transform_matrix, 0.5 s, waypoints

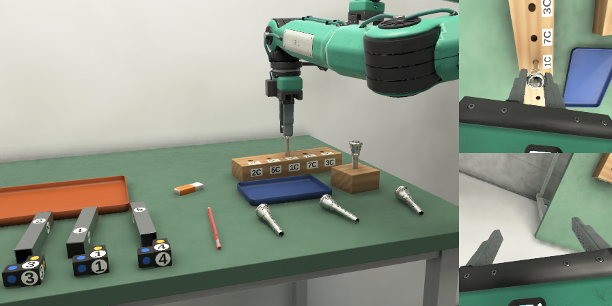R 667 -27 267, 2 3 -100, 8 100 4, 110. L 699 311 103, 0 0 -100, -71 71 0, 26. Camera 140 1192 319, 62 -75 -25, -78 -63 -3
right matrix: -0.996 0.082 0.017 0.667 0.083 0.996 0.034 -0.027 -0.014 0.035 -0.999 0.267; gripper: 0.110
left matrix: -0.709 -0.705 -0.001 0.699 -0.705 0.709 -0.001 0.311 0.001 0.000 -1.000 0.103; gripper: 0.026

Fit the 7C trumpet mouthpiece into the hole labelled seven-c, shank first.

right matrix: -0.997 0.081 0.017 0.667 0.082 0.996 0.034 -0.028 -0.014 0.035 -0.999 0.267
left matrix: -0.709 -0.705 -0.001 0.681 -0.705 0.709 0.001 0.281 0.000 0.001 -1.000 0.138; gripper: 0.000
